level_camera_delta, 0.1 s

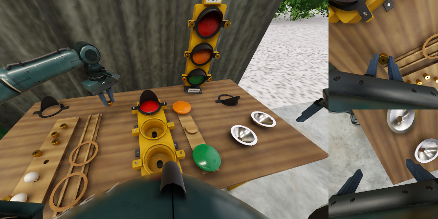R 463 281 186, 0 100 0, 0 0 100, 110. L -256 329 394, 0 100 -1, -52 -1 -85, 23. Base. Head 3 44. Camera 1306, 0 69 72, 100 0 0

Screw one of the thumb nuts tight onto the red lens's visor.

R500500500 L551493504500462500477 B500500500 E500500
